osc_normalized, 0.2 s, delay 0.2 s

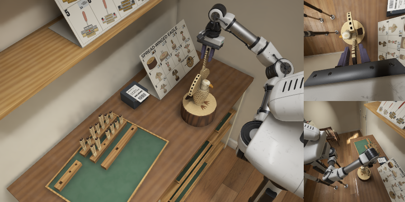R 628 -268 1237, -2 20 -98, 100 6 -1, 28. Base. Camera 176 717 2209, 39 -49 -78, -79 -61 -1

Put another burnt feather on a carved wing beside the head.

[0.020, 0.208, 0.000, -0.025, 0.004, -0.001, 0.49, 0.000, 0.000, 0.000]
